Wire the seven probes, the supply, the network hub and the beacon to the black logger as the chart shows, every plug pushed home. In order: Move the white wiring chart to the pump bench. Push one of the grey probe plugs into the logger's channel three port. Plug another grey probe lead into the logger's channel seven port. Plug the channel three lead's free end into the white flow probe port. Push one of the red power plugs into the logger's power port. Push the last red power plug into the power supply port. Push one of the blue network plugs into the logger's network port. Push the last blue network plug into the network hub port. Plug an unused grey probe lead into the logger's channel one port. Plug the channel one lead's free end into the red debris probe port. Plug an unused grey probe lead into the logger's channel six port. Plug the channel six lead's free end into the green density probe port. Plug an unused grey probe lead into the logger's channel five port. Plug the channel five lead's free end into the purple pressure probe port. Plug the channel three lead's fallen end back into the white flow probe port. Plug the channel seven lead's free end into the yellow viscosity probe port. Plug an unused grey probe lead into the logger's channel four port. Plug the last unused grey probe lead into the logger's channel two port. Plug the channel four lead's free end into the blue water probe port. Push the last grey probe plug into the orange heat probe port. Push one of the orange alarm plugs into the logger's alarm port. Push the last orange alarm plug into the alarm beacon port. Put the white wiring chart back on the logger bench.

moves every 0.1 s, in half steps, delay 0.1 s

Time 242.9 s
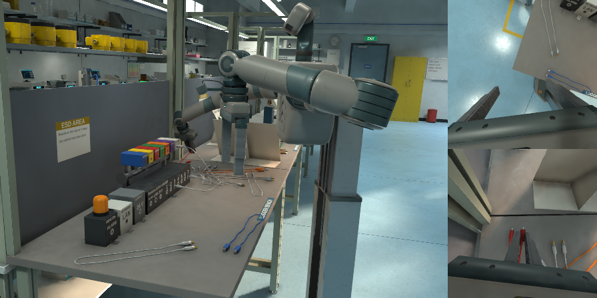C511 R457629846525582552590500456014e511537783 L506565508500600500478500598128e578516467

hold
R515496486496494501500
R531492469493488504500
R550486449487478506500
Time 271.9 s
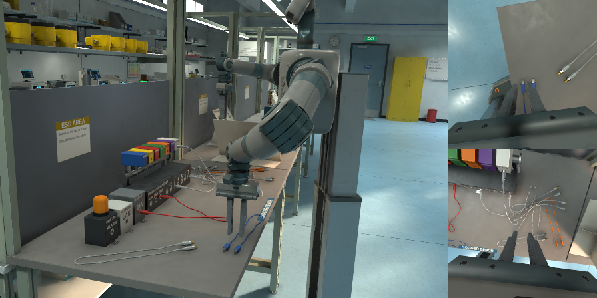C511 R500565757500600500527500596028e572508801 L512631550500600499404500527027e535531476

hold
hold
L501514498500502500500
L501532496500506500500
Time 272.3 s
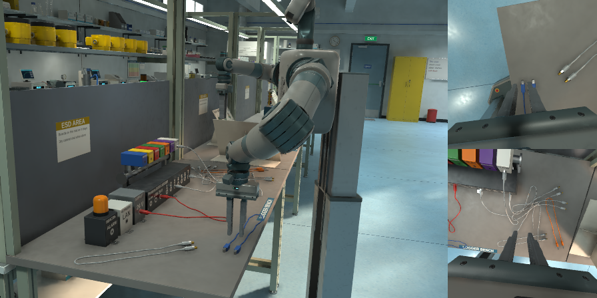C511 R500565757500600500527500596028e571508801 L512631550500600499404500527027e535531476

L499552496500510500500
L498560494501510502500
L499558498502510501500
L501550498
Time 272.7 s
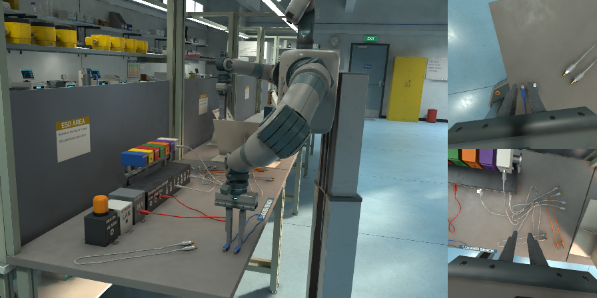C511 R500565757500600500527500596028e571508801 L512641550500600499405500532027e534534477

L501540498e489516511
L502534499
L502520499
L502510499
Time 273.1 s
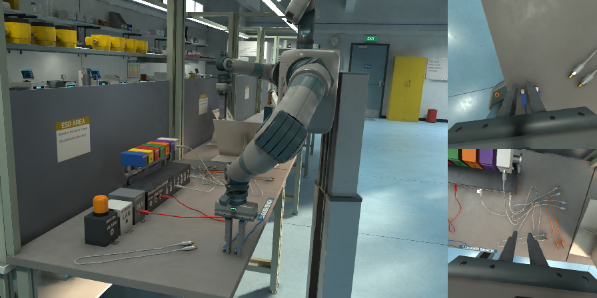C511 R500565757500600500527500596028e571508801 L512648549500600500406500534027e533538479

hold
hold
L502498499500500500473
hold
hold
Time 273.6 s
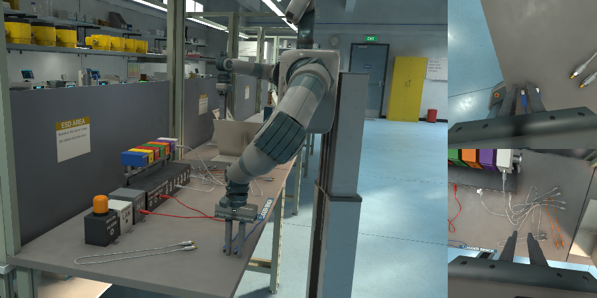C511 R500565757500600500527500596028e571508801 L512649549500600500406500534022e533538479

hold
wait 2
R484498488497500505500 L502478499
R462500473494500510505 L502456499
R433502452490500517500 L498436501500506500500
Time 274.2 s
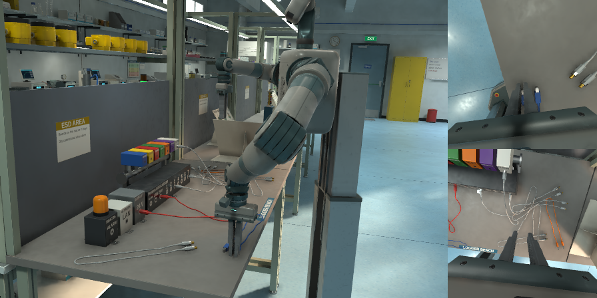C511 R499565756500600499527501596028e571508802 L512648549500600500406500534007e533538479

R414504434487502522503 L493428504501514502500
R407506416486502525500 L480438512502528506500
R407512401484502525500 L470454519505544509500
R418518390482502524500 L461474525508560512500e484482502
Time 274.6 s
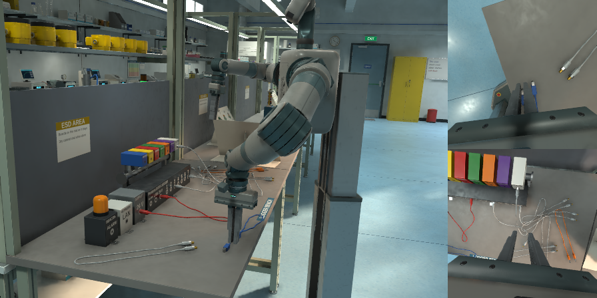C511 R485566746488599493528510596031e561506801 L510636550498600501409498542007e534532477

R432524380481502520500 L455484531510570514500e478482504
R448530371481502515500e408496482 L451490534512574513500
R463536365482500511504e398496474 L454492537513576511500
R474542360484500509500e390500470 L459492548520574511500
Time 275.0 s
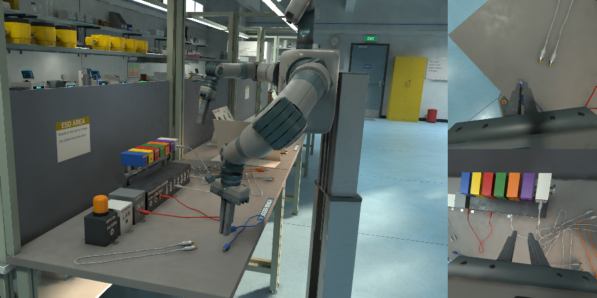C511 R471570725476596483527523593031e545505799 L502633556492599508434489574007e531529477

R483546355483500507497 L468490567526572512500
R489548352483500507500 L476484594534568511500
R491548353483500507500 L479480613540564510500
R490546358485500506500 L471478622545558506500
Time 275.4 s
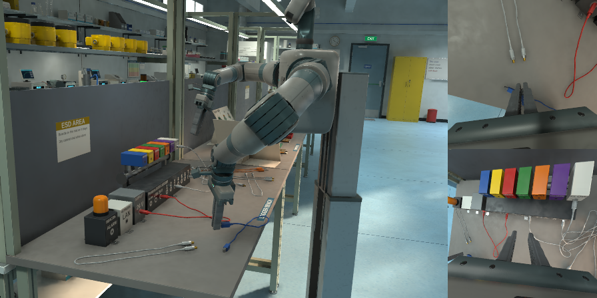C511 R467579700472593474526533591032e524506793 L496631567493596526474473593007e526527479

R490542364485500504500e384542426 L458476621547554504500
R491542370485500504500e394546423 L448476614546546500500e426510547
R492542372485500504500e406552420 L446476606545540498500e439538550
R494542371485500506500 L452478596540534495500e460560544
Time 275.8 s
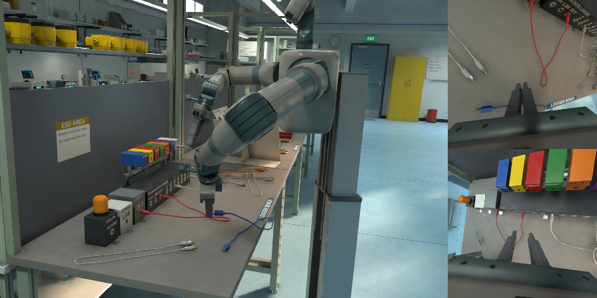C511 R464587675470589466525541587032e503514780 L489627588505585552506448585007e514528485

R494542365485500506500 L463480576534526497500
R502542365486500508500 L477484552524518498500
R516540367484504511500e441596398 L489490528
R535536378485506514500e457604396
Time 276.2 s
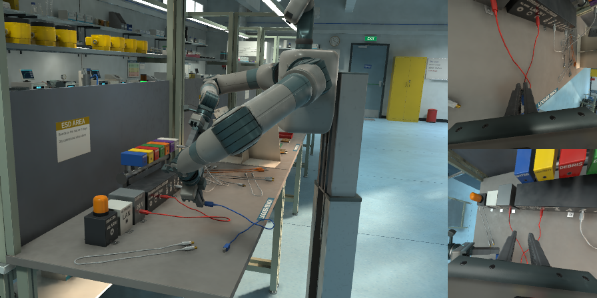C511 R463595652467585459524550584032e487526763 L481624603518572567518431570007e508537492

R553530390487510520500e472616396
R571526402488512524500e488630387
R590520413489516528500e506646376
R605516422489520530500e524658361
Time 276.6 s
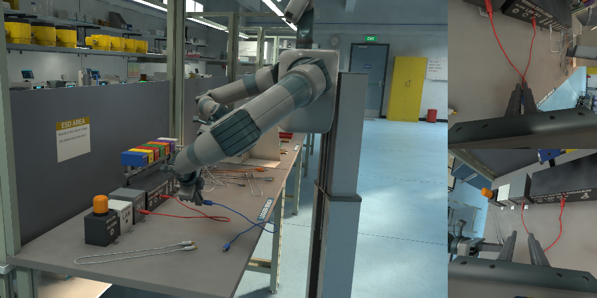C511 R471602631457578455522558578032e481546744 L480624604519571568519430568007e508538493

R617510429488524532500e546664342
R611510437489524530500e572658348
R590514442490522525500e595644379
R556520454495516520500e600614425
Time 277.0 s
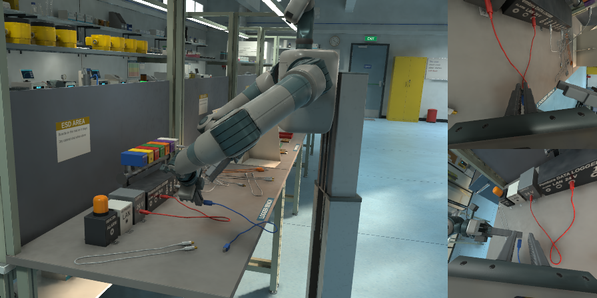C511 R490605617438565456520567571032e488575717 L480624604519571568519430568007e508538493

R518526466497510511500e573570470
R495522481
R490512492
hold
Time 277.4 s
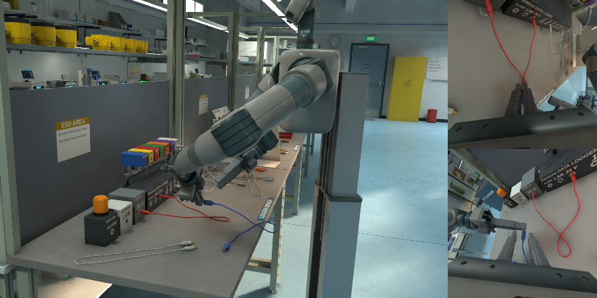C511 R496609610430559460520570568032e502590708 L481624604518571568519430568007e508538493

R501500502
hold
R502498501501500502500
hold
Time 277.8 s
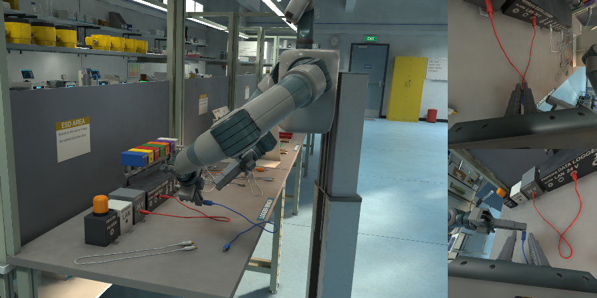C511 R495609610430558460520571568032e502590708 L480624604519571568519430568007e508538493

hold
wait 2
R503500503 L501496504
R504500505 L502496506
hold
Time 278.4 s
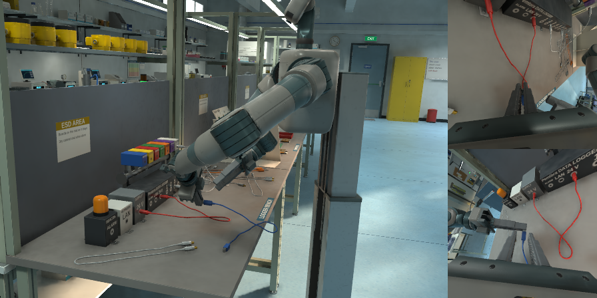C511 R495609610429558460519571568032e502590708 L480624604519571568519430568007e508538493

R501498504
hold
hold
R497510490
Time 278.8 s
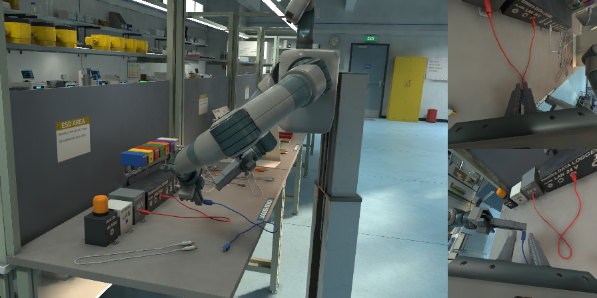C511 R495610610429558460519571568032e502590708 L480624605519571568519430568007e507538494

R492522479
R487536468e500504485
R484542463e500502484
R480540466e496500486
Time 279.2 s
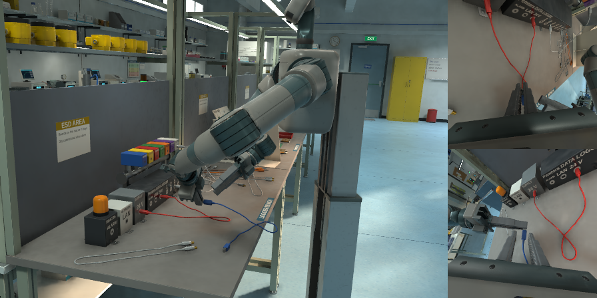C511 R493614606429558460519570568032e503591707 L480624605519571568519430568007e507538494

R480532472e495498491
R478524481e493496496
R480518487e492494500
R486510494
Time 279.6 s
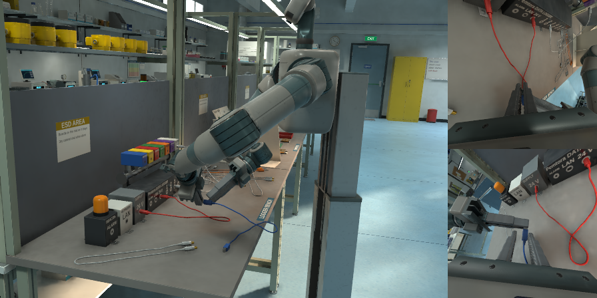C511 R489620601429558460519570568032e502591704 L480624604519571568519430568007e507538494

hold
R501500502
hold
R502498501498500501468
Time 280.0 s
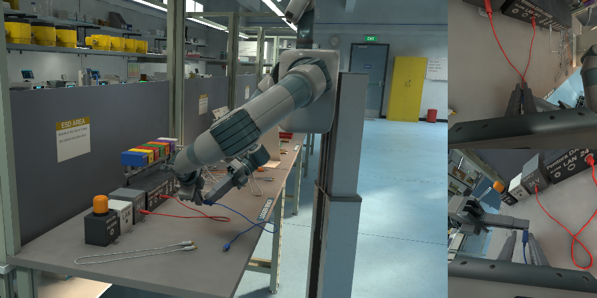C511 R487621600429558460519570568032e502591704 L480624604519571568519430568007e507538494

R502498501
hold
hold
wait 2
L505502505500500500520
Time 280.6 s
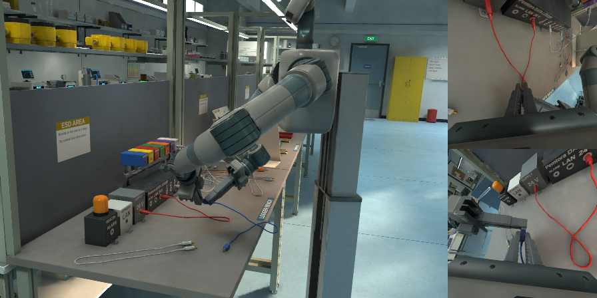C511 R488622600429558460520571568014e502591705 L480623604519571568519429568007e507538493

hold
hold
hold
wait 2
L498490494
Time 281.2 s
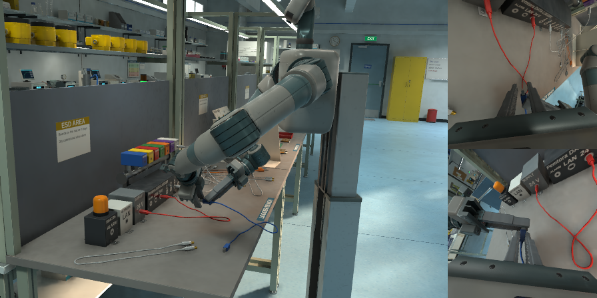C511 R487621600429558460519571568014e502591704 L481624605519571568519429568027e507538494

L493476481
L485456461498500501500
L479434437496500501500
L487422414490500503500
